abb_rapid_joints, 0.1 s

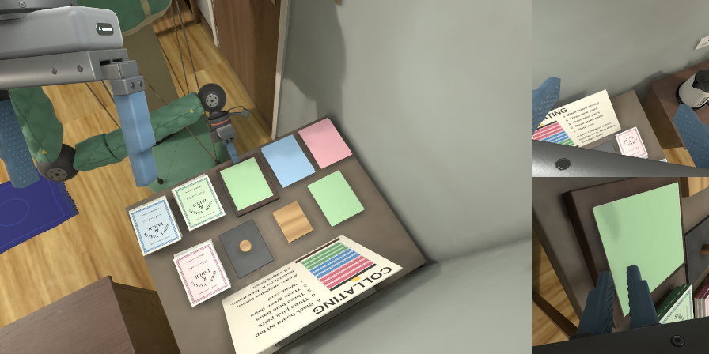R joints 16 20 -69 116 -23 -97 -10, 525 43 848, 68 -17 -71, 69 -18 70, 14. L joints 120 13 -90 96 80 -67 43, 760 -241 1591, 62 -38 -69, -67 -71 -21, 110. Torso joints 874. Base. Camera 946 -195 1859, -28 25 -93, 64 77 2
T_ROB_R: MoveAbsJ [15.9,19.7,-69.2,116.2,-23.2,-97.3,-9.9], vmax, fine, tool0;
T_ROB_R: g_MoveTo 14.4;
T_ROB_L: MoveAbsJ [119.7,13.1,-89.7,96.3,80.1,-66.7,42.8], vmax, fine, tool0;
T_ROB_L: g_MoveTo 110.0;
Set_torso [873.8];
Set_base [0.0,0.0,0.0];

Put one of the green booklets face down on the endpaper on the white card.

T_ROB_R: MoveAbsJ [16.3,19.6,-69.7,117.5,-24.7,-98.8,-10.5], vmax, fine, tool0;
Set_base [0.0,0.1,0.0];
